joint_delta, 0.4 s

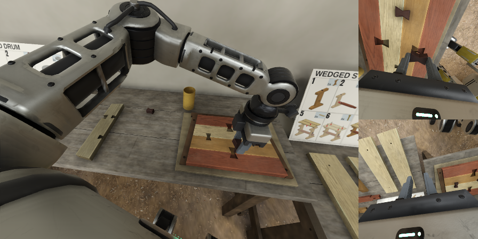R joints 92 78 -80 118 -84 100 24, 360 -340 976, 1 1 -100, -29 96 0, 29. L joints 98 4 -106 90 98 -75 10, 397 -48 878, 0 1 -100, -96 -28 0, 41. Torso joints 371. Base. Head 24 48. Camera 112 32 1243, 61 27 -74, 41 -91 0

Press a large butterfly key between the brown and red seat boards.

L497500498498497502498490 B500500500
